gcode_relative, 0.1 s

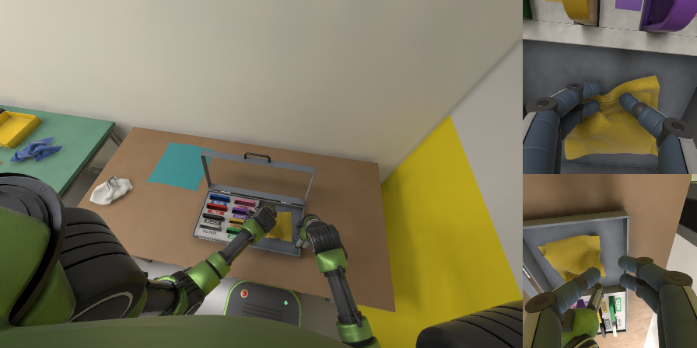R 351 -81 998, -5 21 -98, -100 -1 5, 20, tips 0 -19 145, 12 18 147, -12 18 147. L 427 50 870, -1 -3 -100, 100 0 -1, 20, tips 0 19 146, 12 -18 147, -12 -18 147. Base. Camera 100 13 1825, 52 10 -85, 19 -98 0

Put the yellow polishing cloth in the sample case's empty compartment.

T1 G91 G1 X0.0 Y0.0 Z0.0 A0.0 B0.0 C0.0 S20.1
T2 G91 G1 X0.0 Y0.0 Z0.0 A0.0 B0.0 C0.0 S20.2
